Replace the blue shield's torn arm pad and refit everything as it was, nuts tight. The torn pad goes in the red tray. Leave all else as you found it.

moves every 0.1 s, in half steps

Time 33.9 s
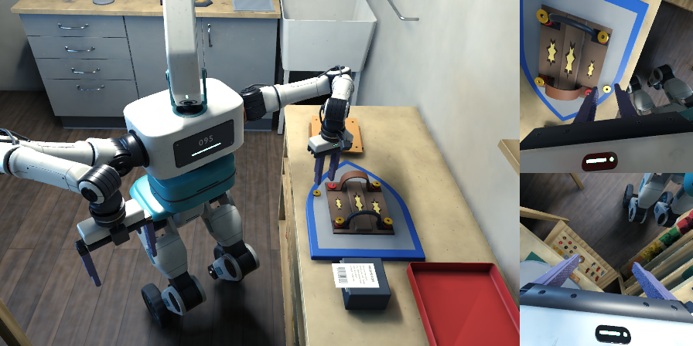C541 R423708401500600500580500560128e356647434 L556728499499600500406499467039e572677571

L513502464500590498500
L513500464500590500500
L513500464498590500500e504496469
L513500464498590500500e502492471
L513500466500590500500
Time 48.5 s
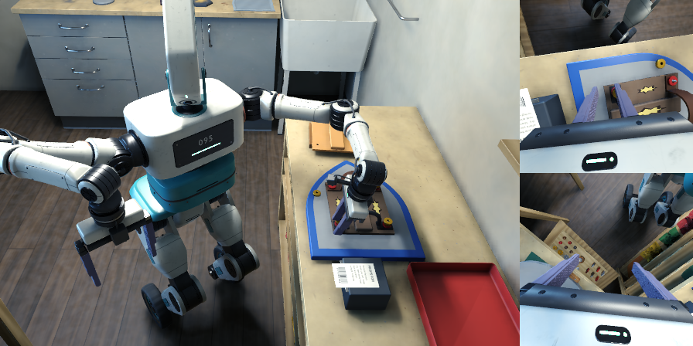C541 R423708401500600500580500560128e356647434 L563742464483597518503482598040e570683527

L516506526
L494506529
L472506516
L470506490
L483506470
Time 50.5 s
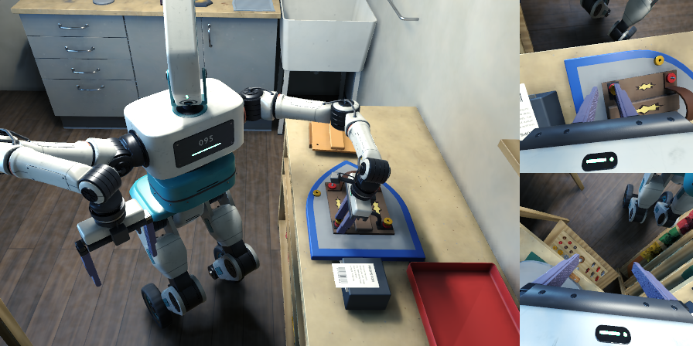C541 R424708401500600500580500560128e356648434 L565741465484597517503483599040e570683528

L505490519481500481500e517486562
L506496527477500479500e520498578
L506498525477500481500e514502571
L502500514486500488500e506500544
hold
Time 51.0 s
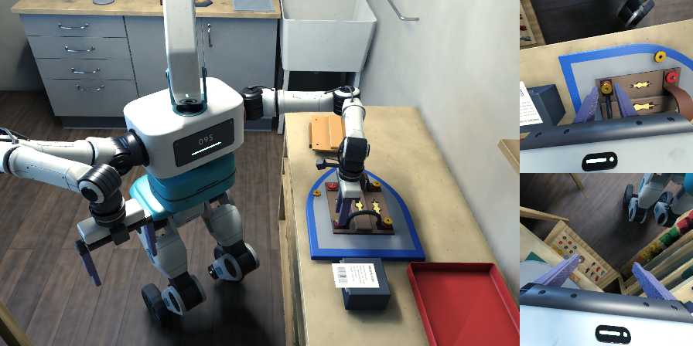C541 R423708401500600500580500560128e356647434 L566739471501600500501500600040e574681545

hold
L500500500
hold
hold
L500500500500500500461
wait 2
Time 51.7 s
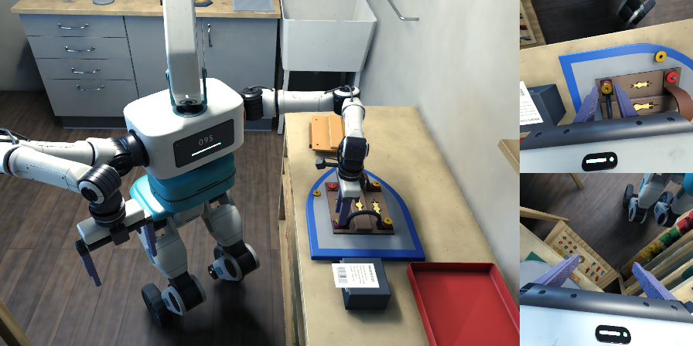C541 R423708401500600500580500560128e356647434 L566739471501600500501500600039e574681545

hold
hold
hold
L500502500500508500500
L500504500500540502500
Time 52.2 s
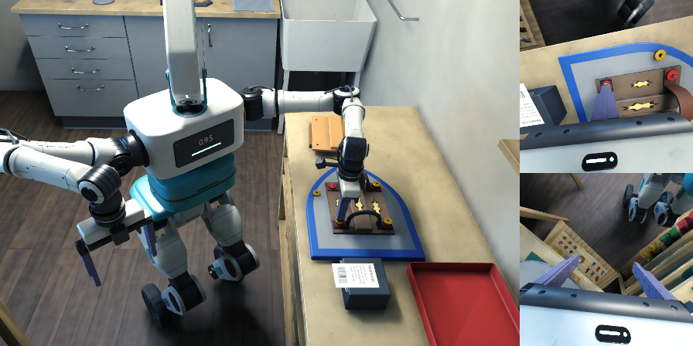C541 R423708401500600500580500560128e356647434 L566740471500600500508500600000e574681545

L502506502500574502500
L502504502500590500500
L500500500500594500500
L500500500500594500500e500498498
L500500500500594500500
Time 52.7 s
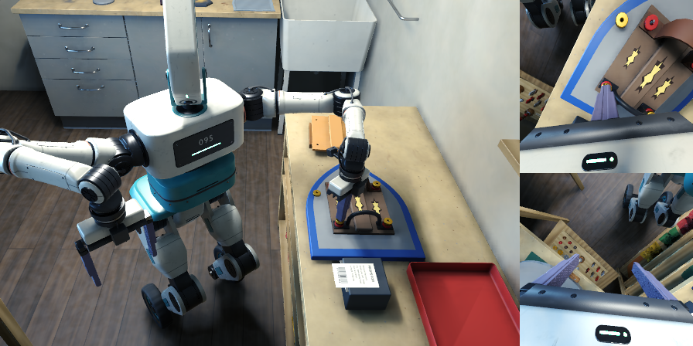C541 R423708401500600500580500560128e356647434 L566740471499600500581501559000e574683545

L500500500500594500500
L500502500500588500500
L500506500500554500500
L500510500500510498500
L500508500500454498500
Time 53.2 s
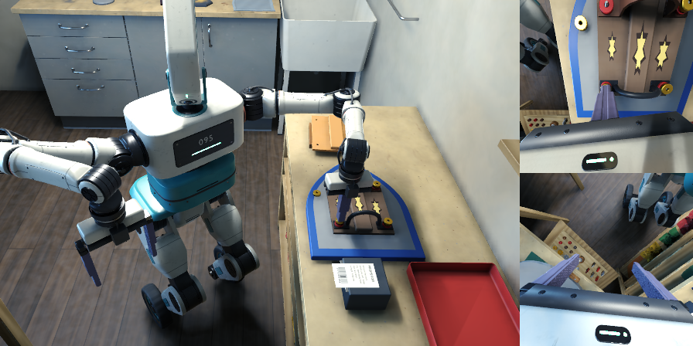C541 R423708401500600500580500560128e356647434 L566741471500600500598500519000e574684545

L500506500500408500500e500498500
L500506500500388502500
L500506500500384502500
L498506500500384500500e500496498
L500506500500384500500
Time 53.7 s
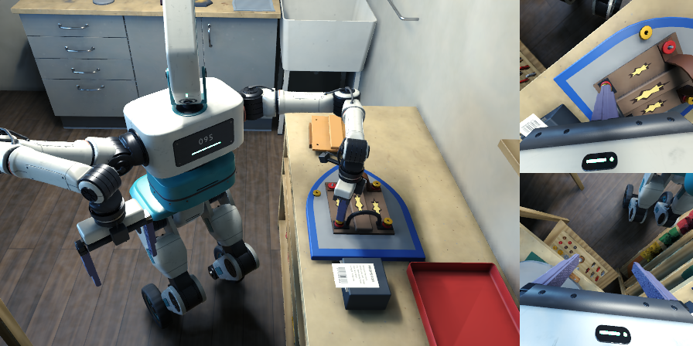C541 R423708401500600500580500560128e356647434 L566741471500600500534500594000e574683545

L500506500500384502500
L500506500500382502500e498492502
L498506500500382500500
L498508500500384500500
L498508500500384502500
